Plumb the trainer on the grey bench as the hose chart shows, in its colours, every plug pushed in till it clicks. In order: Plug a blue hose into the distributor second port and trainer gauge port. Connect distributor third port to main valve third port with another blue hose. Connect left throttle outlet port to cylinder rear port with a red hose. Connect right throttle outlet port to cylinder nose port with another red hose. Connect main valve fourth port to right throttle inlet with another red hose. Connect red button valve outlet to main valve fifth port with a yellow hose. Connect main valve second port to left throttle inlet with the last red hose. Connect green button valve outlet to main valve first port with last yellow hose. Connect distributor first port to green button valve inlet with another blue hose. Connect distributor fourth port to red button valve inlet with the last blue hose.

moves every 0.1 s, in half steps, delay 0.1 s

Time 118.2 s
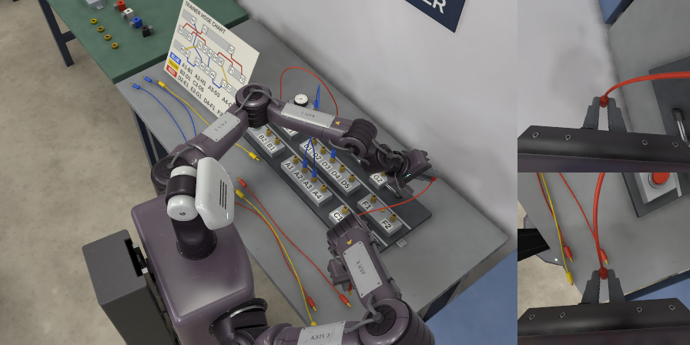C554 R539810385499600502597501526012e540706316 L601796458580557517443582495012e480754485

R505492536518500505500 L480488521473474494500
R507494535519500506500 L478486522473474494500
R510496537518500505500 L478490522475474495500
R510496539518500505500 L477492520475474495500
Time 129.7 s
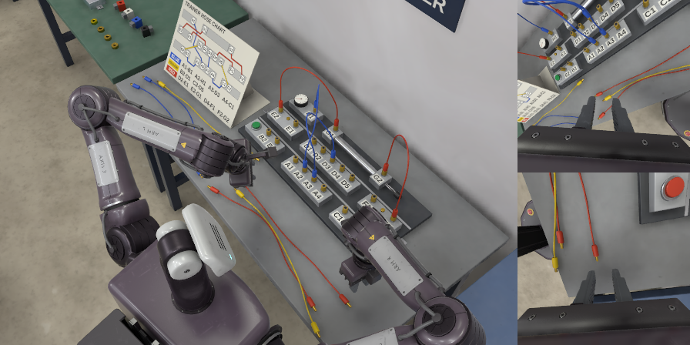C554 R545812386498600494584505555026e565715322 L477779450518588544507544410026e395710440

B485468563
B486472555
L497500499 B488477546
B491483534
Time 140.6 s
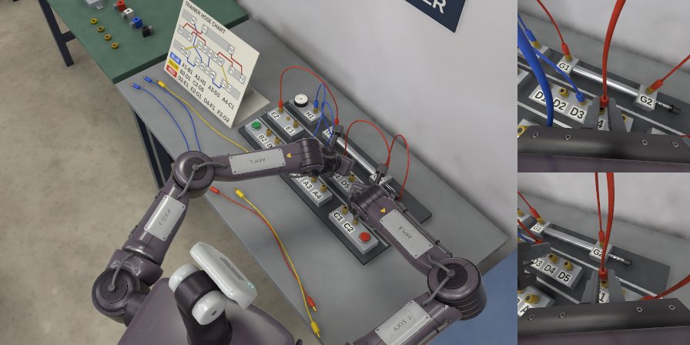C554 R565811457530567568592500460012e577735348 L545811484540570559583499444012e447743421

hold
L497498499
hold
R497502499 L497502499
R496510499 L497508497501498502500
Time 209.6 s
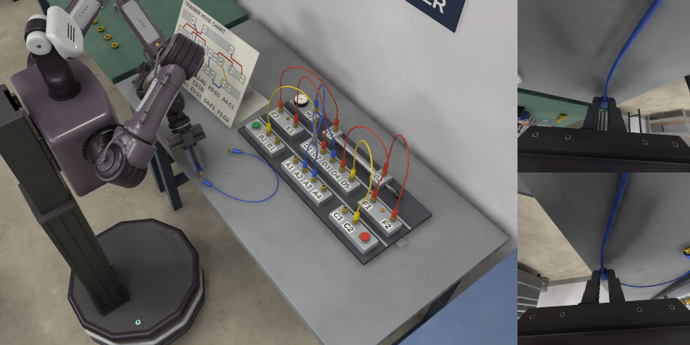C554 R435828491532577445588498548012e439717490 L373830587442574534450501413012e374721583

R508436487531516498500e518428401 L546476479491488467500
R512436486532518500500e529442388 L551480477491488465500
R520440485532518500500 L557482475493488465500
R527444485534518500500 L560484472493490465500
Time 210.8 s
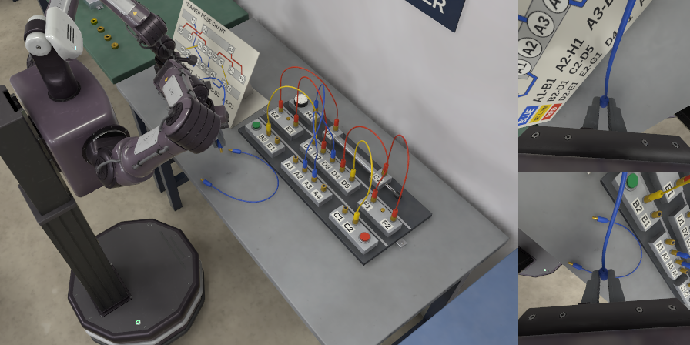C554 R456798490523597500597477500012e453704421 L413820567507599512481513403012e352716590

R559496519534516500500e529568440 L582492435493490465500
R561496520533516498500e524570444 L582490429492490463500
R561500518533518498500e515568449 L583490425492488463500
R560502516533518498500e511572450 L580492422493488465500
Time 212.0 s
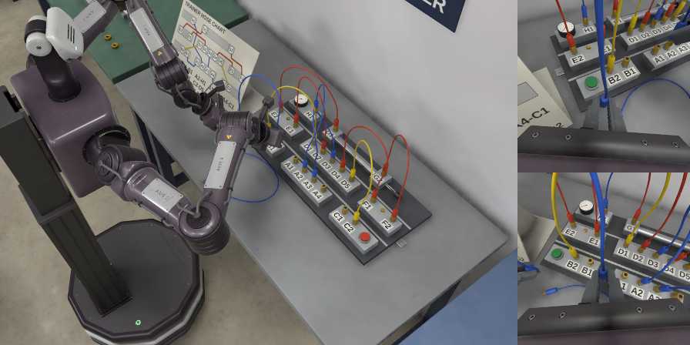C554 R498801497536576554587492452012e455746387 L469813519569572508510501401012e389728572

R545526483518510498500 L589478469
R535528484510506499500 L580484480e529512455
R522528491 L566494491e524514463
R510526497502500499500 L550502498e518524477
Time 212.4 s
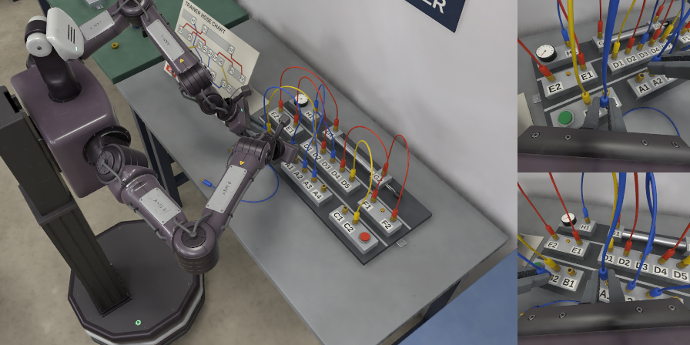C554 R508807493541568561583500445012e451754382 L489810512569571508511501401012e398732562

R502514499 L526504502
hold
hold
hold
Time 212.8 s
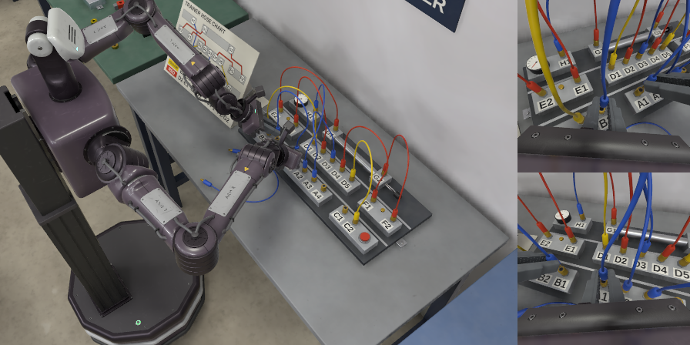C554 R510811493541567562583500445012e450755382 L496811512570571508511500401012e400735559

hold
hold
R497498503 L496500501
R495498504 L495500504
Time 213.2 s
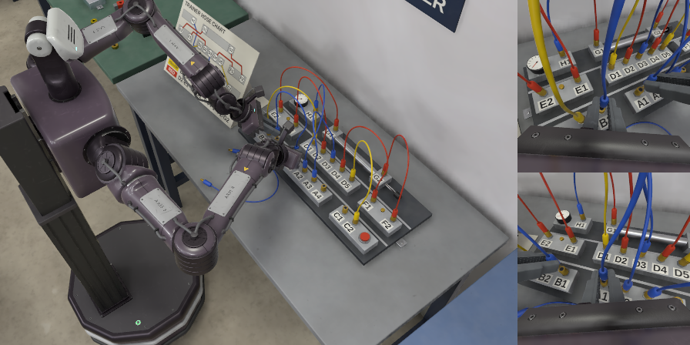C554 R510811493541567562583500445012e450754382 L496811512570571508511501401012e400735559

hold
hold
hold
R496504499 L496504499
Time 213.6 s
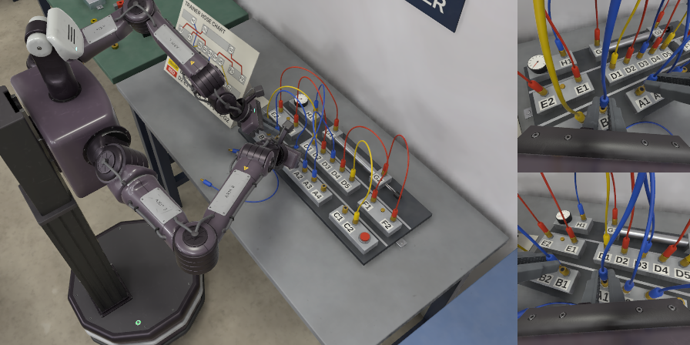C554 R510811493541567562583500445012e451754382 L496811512570571508511501401012e400735559

R496512499501502497500 L496512499497502499500
R496514501 L496514499
R496512501 L496512501
R498512501 L496514501
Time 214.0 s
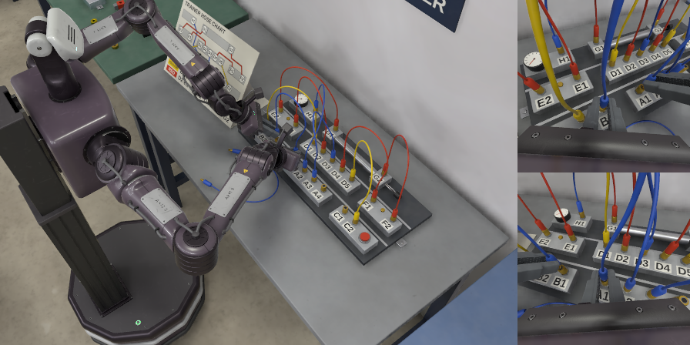C554 R510813493542566562583500444012e451755382 L496813512570571507510499401012e400737560

R497514499 L496516499
R496518499 L496522499
R496520499497500503500 L496530499499500504500
R496520499 L493536498
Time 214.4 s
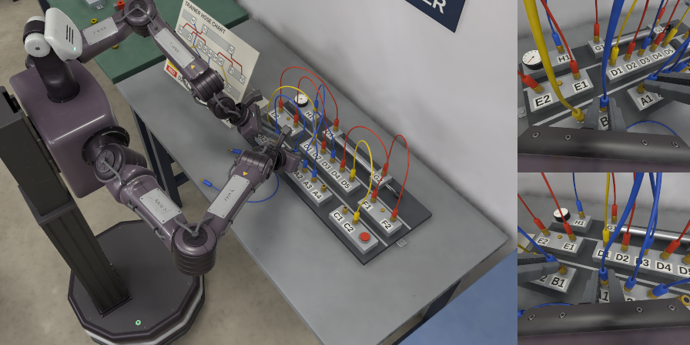C554 R510815493543565563583499444012e451755382 L496815512571570507511499401012e401738560

L491542499501500508500
L491548499499502511500
R496516501 L491552499
R496520501 L491548499
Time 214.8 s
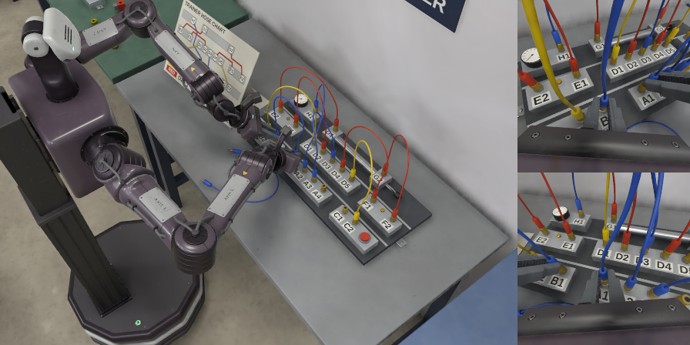C554 R510815493543565562583499444012e451754382 L496817512572569508511499401012e401740560

R496524499 L491544499
R494534500496498506500 L491532499e505528503
R494542500e511502507 L493518498499502511500
R491548499492498509500e514500510 L496510499499502509500
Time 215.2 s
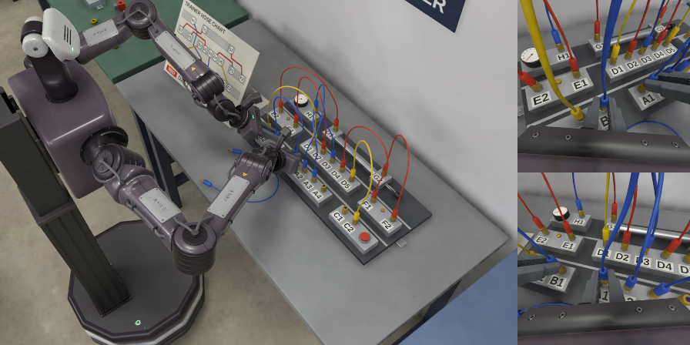C554 R510816493544564563583499444012e451754382 L496817512572569508511499401012e401742561

R491554499e517496513 L496504499500502506500
R491550499490500509500e515492514 L496502499
hold
hold
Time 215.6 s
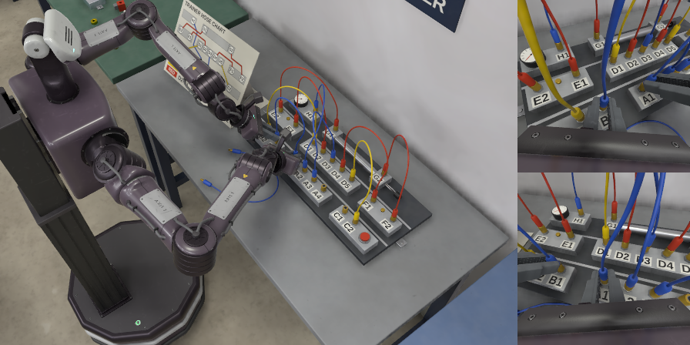C554 R510817493544564563583499444012e451755382 L496817512571570508511500401012e401742561

hold
R493532498495500504500 L496500499498500501500
R496516499500500500500 L496498499500500500500
R496504499 L496496499
R496496501498500501500 L496494499
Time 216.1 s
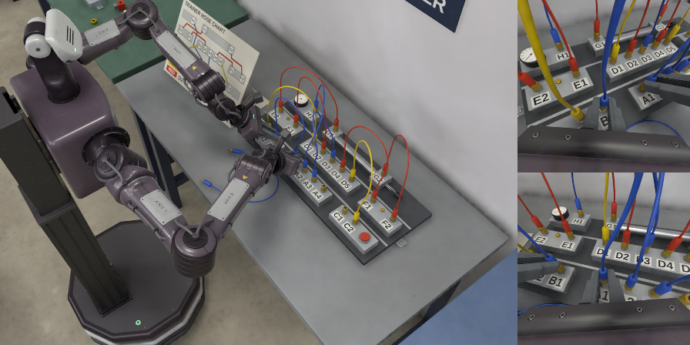C554 R510817493545563563582499443012e450756381 L496817512571570507511500401012e401742561

R496492501 L496492501
hold
hold
hold
R496492501502500499514 L496492501499500498514
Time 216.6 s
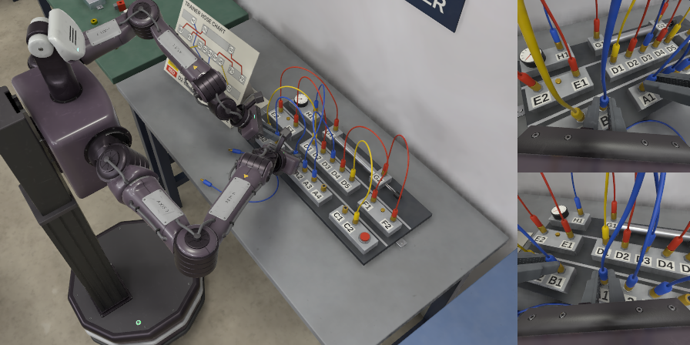C554 R510817493544565562582499443012e450756381 L496817512570571507511500401012e401742561

hold
hold
hold
hold
L496504499
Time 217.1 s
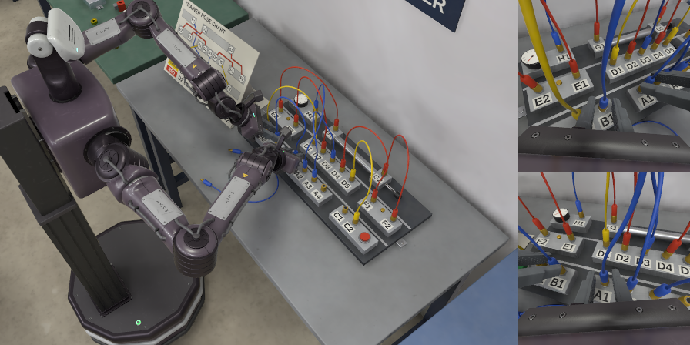C554 R510815493544564563582499443026e450756381 L496815512571570507511499401026e400741562

L494502500
R497500497 L473492502
R492496494497498499500 L447480507501502502500
R487490494491492499500 L423476515503504510500e476470531
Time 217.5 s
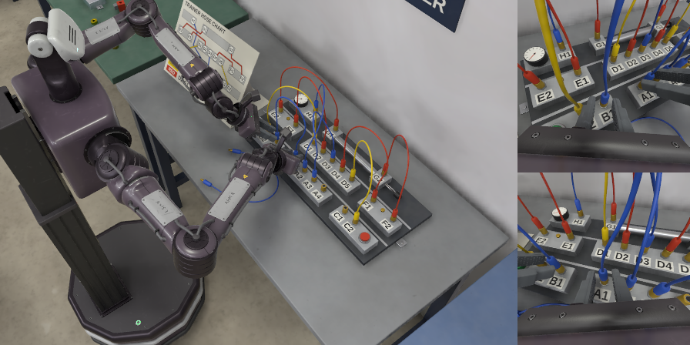C554 R510816493544564563582499443026e450756381 L492815512571570507510500401026e400741563

R487488492487486498500 L410478521504506520500e471464533
R489488491482480497500 L404482529505508528500e466468536
R487492492478476497500 L400484535505510530500e462472538
R484492495478476497500 L399484539507510529500e459474536
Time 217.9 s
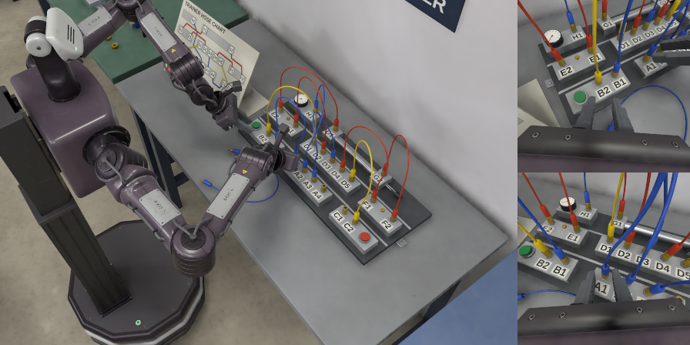C554 R507814491538570560589492454026e450755381 L473810518560580506505504400026e393734571

R480492496478476497500 L400484543505510530500e457476535
R478494497479476499500 L401482545506508532500
R477496499480476498500 L402480547505508530500e452464526
R477500501480478496500e519488521 L404476548505510530500e440440515
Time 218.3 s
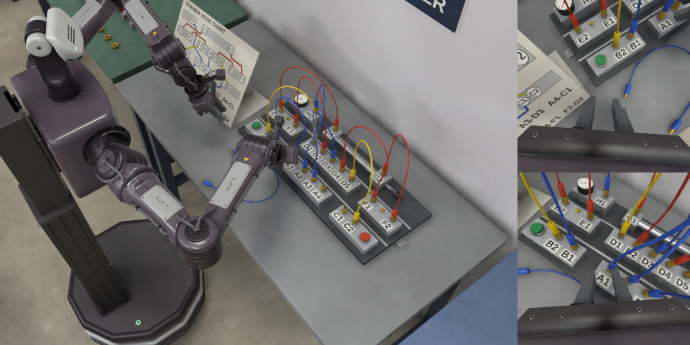C554 R504813490528579554595484474026e453752384 L452806527542591507496509400026e383728580

R477502501480478496500 L407470551507510529500e434436511
R477506501480478498500 L410466552507508527500e433444507
R480506502482478497500 L410464554505508528500e432446503
R481508500480478498500 L413462556505508528500e428440492
